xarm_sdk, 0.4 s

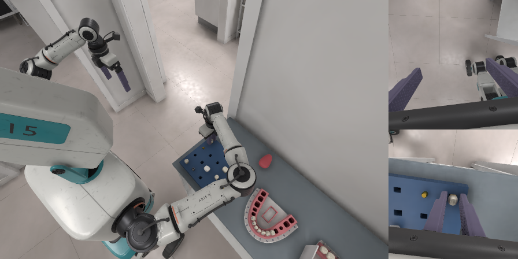R 518 -135 903, 0 1 -100, 98 -20 -1, 24. L 400 330 1145, 0 0 -100, 0 -100 0, 128. Base. Camera 131 -388 1786, 37 35 -86, 62 -78 -5
right.set_servo_cartesian([518.4, -135.0, 902.6, -179.6, -0.5, 78.5])
right.set_gripper_position(163)
left.set_servo_cartesian([400.3, 330.1, 1144.8, 180.0, 0.0, 0.0])
left.set_gripper_position(850)
base.move(0.0, 0.0, 0.0)

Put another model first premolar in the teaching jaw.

right.set_servo_cartesian([518.2, -135.0, 902.7, -179.7, -0.5, 78.5])
right.set_gripper_position(82)
left.set_servo_cartesian([400.5, 330.2, 1144.6, 180.0, 0.0, 0.0])
base.move(-0.2, 0.0, 0.0)
